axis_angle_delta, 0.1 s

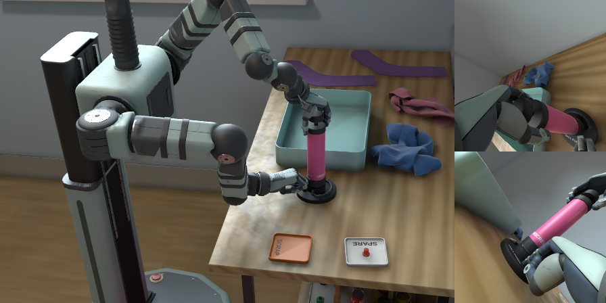R 473 103 17, 55 32 -77, 67 38 64, 0, tips 18 37 67, 14 44 106, 5 37 62, -9 34 56. L 506 126 214, -1 0 -100, -58 -82 1, 54, tips 12 -5 105, 17 -71 105, 3 -71 106, -11 -63 102. Base. Camera 831 -1401 1158, -30 79 -54, 95 31 -7

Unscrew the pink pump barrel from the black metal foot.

right position: 0.0 0.0 -0.4; rotation: -0.85 0.52 0.12 0.5; thumb: 0.0 0.0 0.0; index: 0.0 -0.2 -0.1; middle: 0.0 0.0 0.0; ring: 0.0 0.0 0.0
left position: -0.1 -0.2 0.0; rotation: -0.02 -0.01 -1.00 26.5; gripper: 6.2; thumb: 0.0 0.2 0.0; index: 0.0 -0.6 0.0; middle: 0.1 -0.7 -0.1; ring: 0.0 -1.5 0.0
base: 0.0 0.0 0.0
